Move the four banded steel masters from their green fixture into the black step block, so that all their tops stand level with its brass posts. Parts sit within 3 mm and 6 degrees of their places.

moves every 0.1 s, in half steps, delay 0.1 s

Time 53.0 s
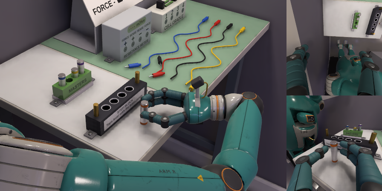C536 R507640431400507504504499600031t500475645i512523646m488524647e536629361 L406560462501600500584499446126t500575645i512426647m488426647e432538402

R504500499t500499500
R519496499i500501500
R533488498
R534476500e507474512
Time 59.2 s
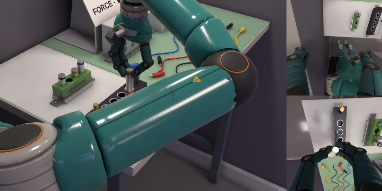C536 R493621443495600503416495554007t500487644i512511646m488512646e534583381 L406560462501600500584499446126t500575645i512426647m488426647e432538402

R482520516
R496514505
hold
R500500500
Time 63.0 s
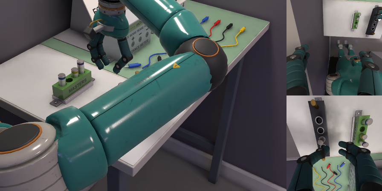C536 R479624456495600503416494554022t500479645i512519646m488519646e523584394 L406560462501600500584499446126t500575645i512426647m488426647e432538402

R426500562500500497500
R428506560
R444520549
R468536528
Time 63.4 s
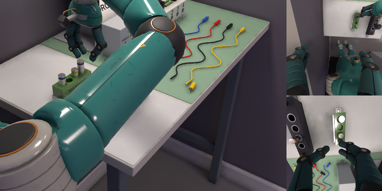C536 R465625467496600503416495554022t500479645i512519646m488519646e510582404 L406560462501600500584499446126t500575645i512426647m488426647e432538402

R487538512
R497530502
R500520500
R500508500500500500500
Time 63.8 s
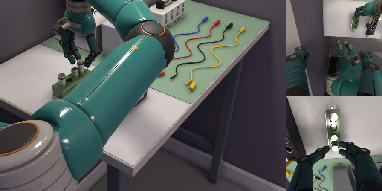C536 R463632470496600503416495554022t500479645i512519646m488519646e506586407 L406560462501600500584499446126t500575645i512426647m488426647e432538402

R500502500
hold
hold
Rt500507500i500496500m500496500
Rt500509500
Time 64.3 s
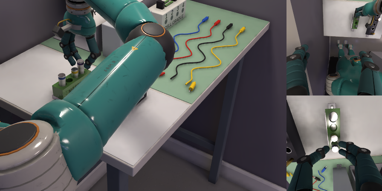C536 R463633470496600503416495554022t500479645i512519646m488519646e506586407 L406560462501600500584499446126t500575645i512426647m488426647e432538402

Rt500503500i500496500m500496500
Rt500504500i500496500m500496500
Rt500499500i500496500m500496500
Rt500502499i500499499m500499499
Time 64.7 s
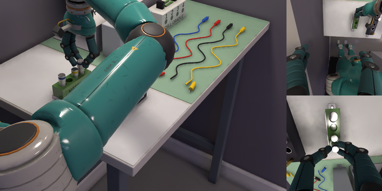C536 R463633470496600503416495554011t500485645i512514647m488514647e506586407 L406560462501600500584499446126t500575645i512426647m488426647e432538402

Rt500508497i500495498m500495498
Rt500514494i500492496m500492496
R500494500i500491496m500491496
R500484500t500512495i500489496m500491497
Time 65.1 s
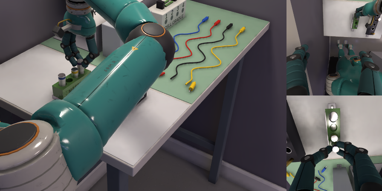C536 R463633470496600503416495554008t500488644i512514646m488512645e506586407 L406560462501600500584499446126t500575645i512426647m488426647e432538402

R500470500
R500456500
R510450493
R527454480
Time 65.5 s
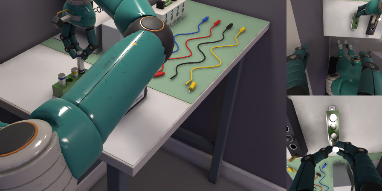C536 R463625470496600503416495554007t500488644i512513646m488512646e506583407 L406560462501600500584499446126t500575645i512426647m488426647e432538402

R543466461e548482467
R548484440e566494454
R536498421e569506449
R514500408e562510449
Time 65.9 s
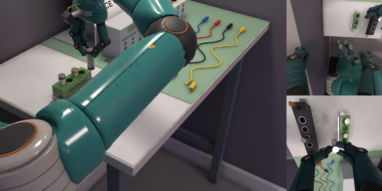C536 R472620459496600504416494554007t500488644i512513646m488512646e515580400 L406560462501600500584499446126t500575645i512426647m488426647e432538402

R506500404500500503500e557504446
R511498407
R531506420
R548516440
